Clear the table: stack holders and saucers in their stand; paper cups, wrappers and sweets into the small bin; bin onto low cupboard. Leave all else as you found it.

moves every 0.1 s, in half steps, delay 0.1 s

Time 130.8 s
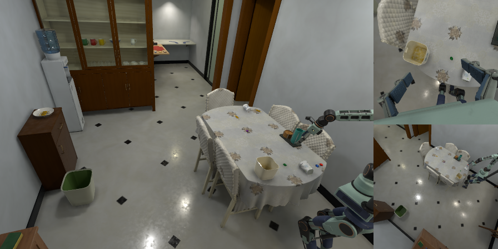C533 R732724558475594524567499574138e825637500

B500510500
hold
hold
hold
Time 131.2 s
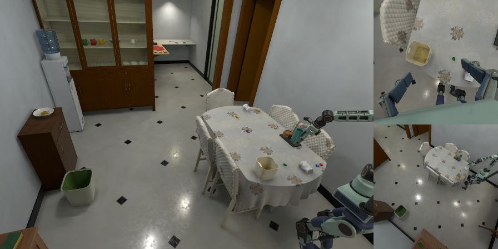C533 R729724556475594524567499574138e821637498

hold
hold
R509532514497500497490
R519566527492498493474
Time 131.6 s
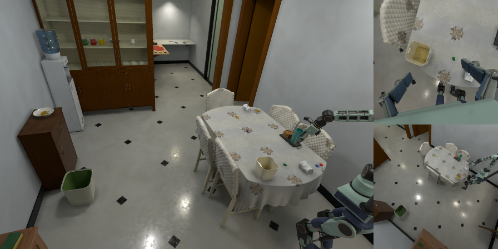C533 R729725557475594523567499574138e821637498

R524594537490496489500e500528590
R527608545490496489463e499540602
R530614546490498489500e494548602
R530614546490498487473e489552595
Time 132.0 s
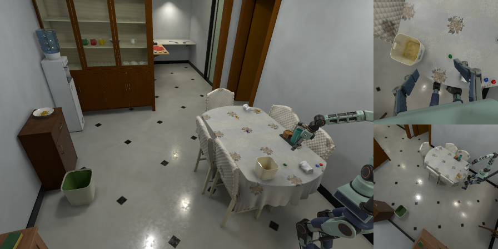C533 R735746565482597516565500576099e820643515

R533614547490496487500e485558591
R531614547490496487475e484564585
R533614547490498489500e482570581
R532612545490498489480
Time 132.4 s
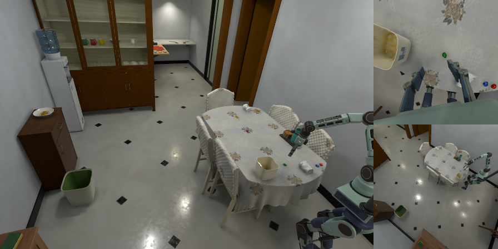C533 R741771575492599507563500578067e816656536

R527602538493498490500
R521588532496498491493
R514566520497498495500
R509548514
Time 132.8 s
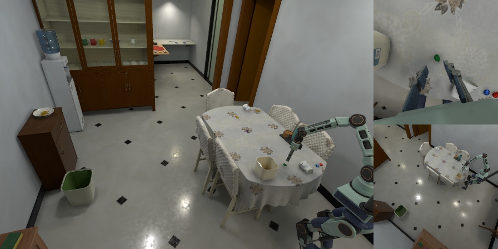C533 R747793583499600500561500579051e812671550

R503530507500500500500
R502518504e501516511
R500510500
R500504500
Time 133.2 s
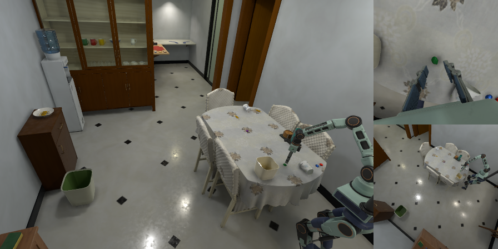C533 R747799584500600500561500579051e810676553

hold
hold
R498514501
R498528501500500500497
R497538499
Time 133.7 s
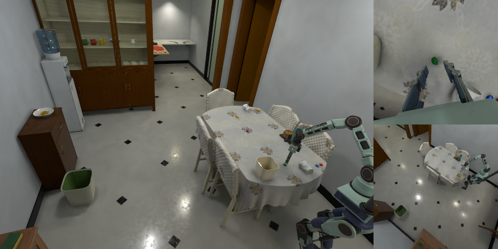C533 R747800584500600500561500579051e810677554

R497542499502500499497
R496538500
R497532499500500500494
R500524500
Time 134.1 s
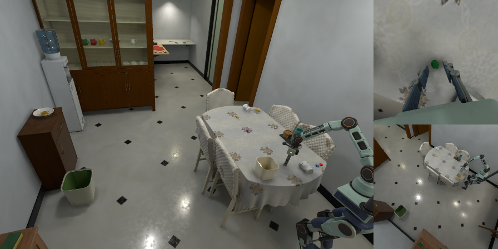C533 R746809584500600500561499579046e807682556

R499514503
R500508500
hold
hold
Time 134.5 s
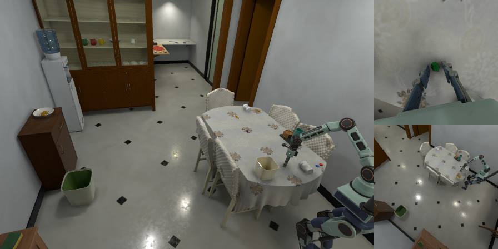C533 R746812584500600500561500579040e806684557

R500502500
R500500500500500500490
R500498500500500500490
R500500500500500500484
hold
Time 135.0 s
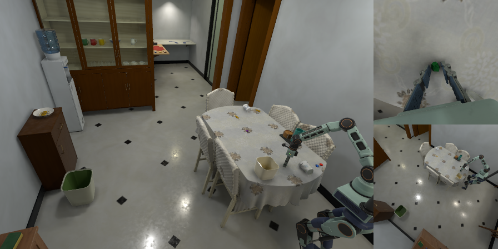C533 R746812584500600500561500579030e806684557

R500500500
hold
R500500500500500500497
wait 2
R500474500
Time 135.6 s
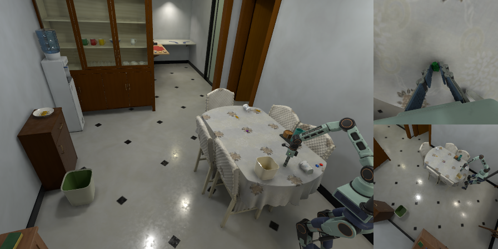C533 R746812584500600500561500579024e806684557

R500448500e518472487
R497426497e520464482
R490418493
R472416487
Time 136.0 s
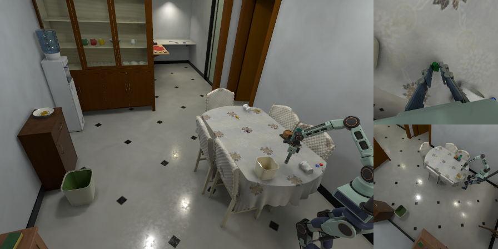C533 R746800584500600501561499579023e808678555

R452422478
R427436466
R410450458e449494486
R400460451e440504490
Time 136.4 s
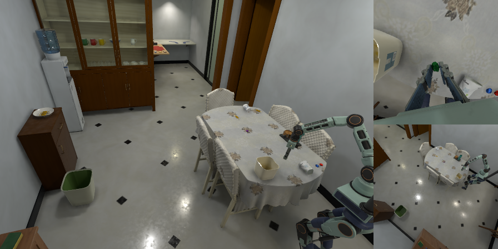C533 R734784578500600501561499579023e805670549

R400464451
R398466450
R399466450
R400466451
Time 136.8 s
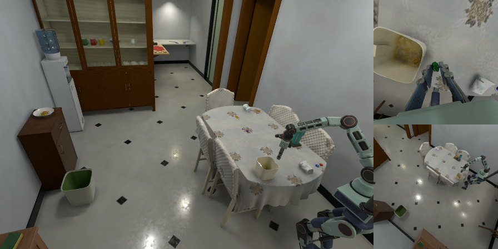C533 R712776567501600500561499579023e791671545

R400468451e431524484
R412480457
R427494466
R452510478
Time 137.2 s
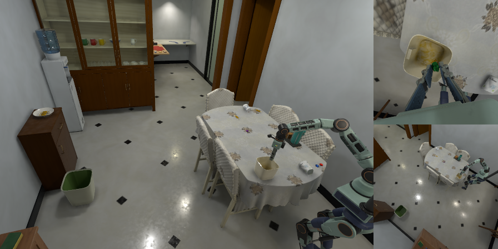C533 R691770557501600500561499579023e775676541

R475518489
R492516497
hold
R500502500498500501500
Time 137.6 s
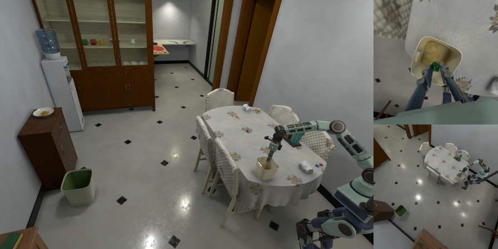C533 R686773554500600501561499579023e769680539

hold
hold
hold
R500522500
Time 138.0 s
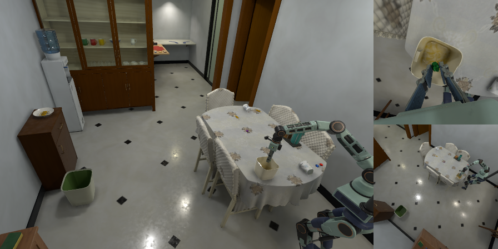C533 R686773554500600500561500579023e769680539

R500544500
R502562499
R499568498
R499574498501500502500
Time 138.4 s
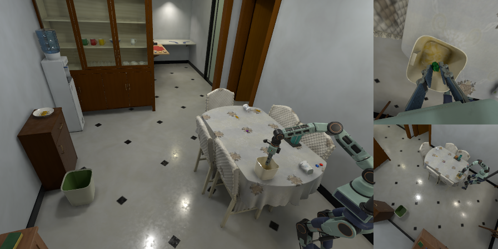C533 R687783554500600500561500579023e768683541

R499574498e491534513
R502562499e492532512
R500548500500500500517e494524507
R500526500e495512503
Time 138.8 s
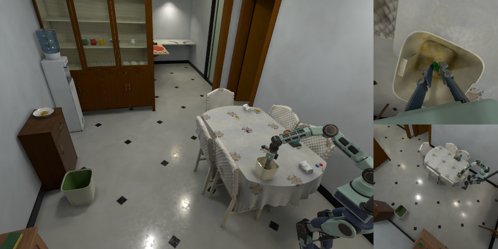C533 R687798554500600500561500579023e765690543

Re498504501
hold
hold
hold
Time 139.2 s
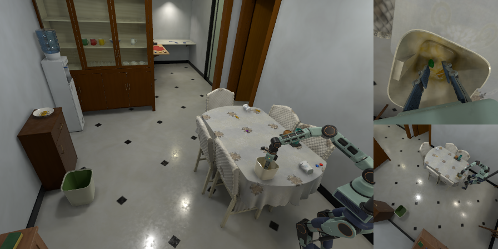C533 R687800554500600500561500579040e765692543

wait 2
R500464500
R500426500
R500396500
R507392501500498500500e527450487
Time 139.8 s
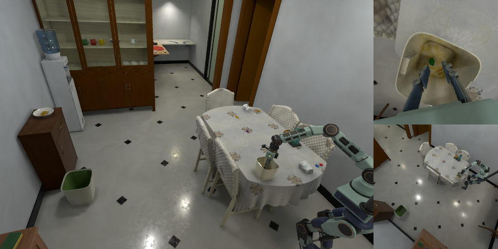C533 R686792554500600500561500579040e766687542

R544416508500492500500e554446502
R588452519500486500500e580444511
R614486527500482500500e593450516
R620506526499478498503e594460514
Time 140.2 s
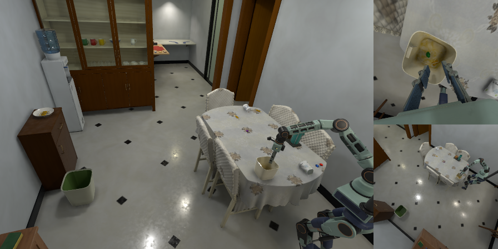C533 R696774556499600501556500583040e778675542

R623512527499478498500e594466512
R625514526499478498500
R625512526499478498500
R624514529499480498500
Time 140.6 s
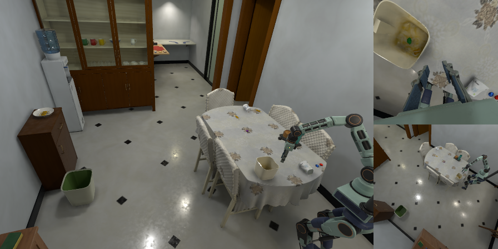C533 R722776562499600501542500591043e799666544

R624512529499480498500e592484495
R623512527499478498503e591490493
R623512527499478498500e588490486
R622514525499480498500e584492481
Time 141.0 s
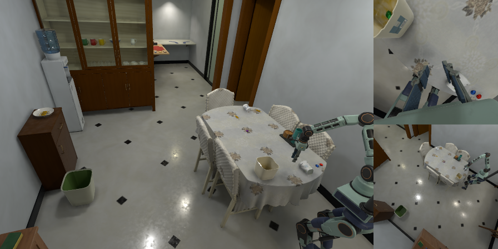C533 R750779568499600501527499596045e819662542

R623514527499480498500e583496479
R623512527500480500500e582500477
R621512528500480500500e579504475
R623514527501478497503e576508474
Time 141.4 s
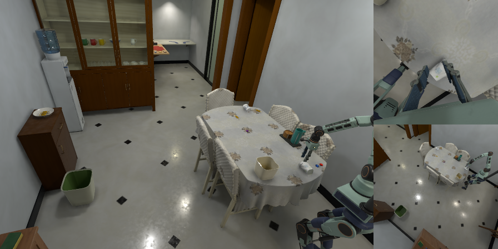C533 R780782575499600500510500600046e843661536

R625514526501478497500e575514472
R625512526501480497500e572516471
R623512527501480497500
R613516525499480498500
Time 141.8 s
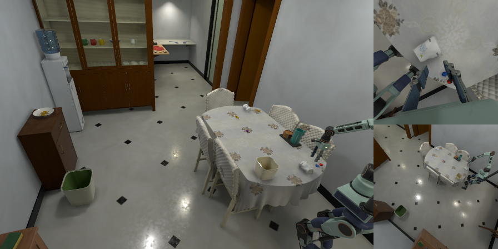C533 R803785580499600500495500600049e856664532

R586532520500484500500
R557546513502490499500
R525550506
R507544501e503524521
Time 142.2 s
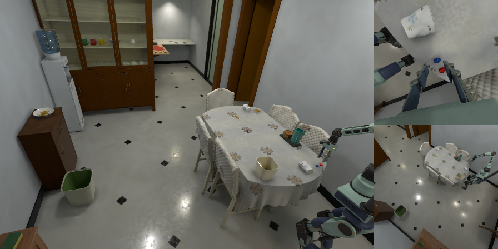C533 R822791585499600500483500599049e867669529

R498532501
R500520500
R500510500
hold
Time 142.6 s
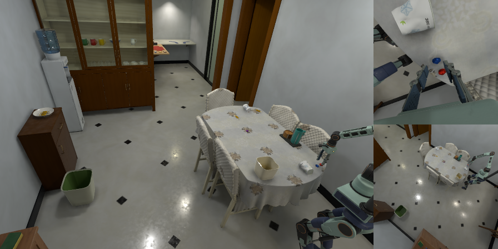C533 R823799585499600500483500599049e867673533

R500502500
hold
hold
hold
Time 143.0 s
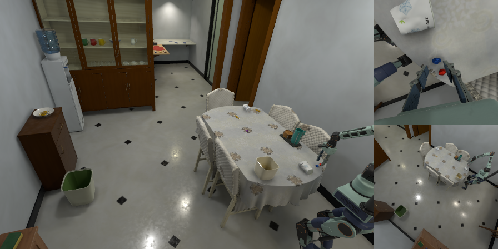C533 R823799585499600501483499599049e867674533

R497514503
R496530506497500499500
R498540505
R499542503500500500497
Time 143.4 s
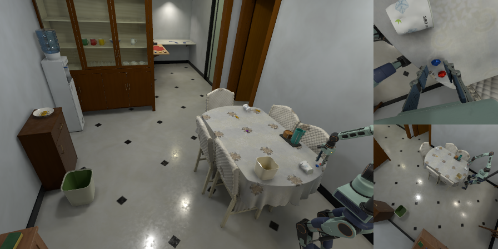C533 R823804586500600499483501599049e866676535

R500536500
R500528500
R500520500e502512508
R500516500e502514508
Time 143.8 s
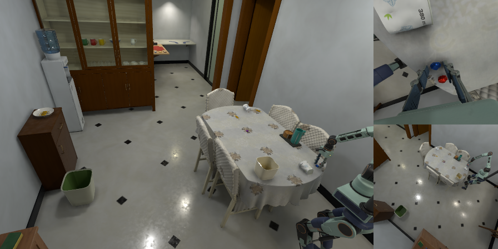C533 R823811586500600500483500599046e866680539

R500510500e500508504
Re499502503
hold
hold
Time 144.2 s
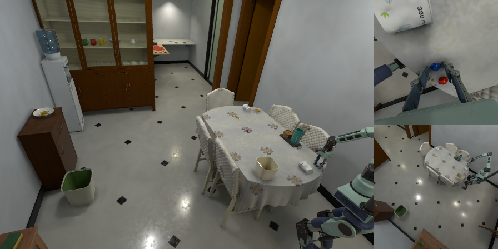C533 R823812586500600500483500599046e866682540

R500500500500500500500
R500498500500500500490
R500498500500500500490
R500498500500500500484
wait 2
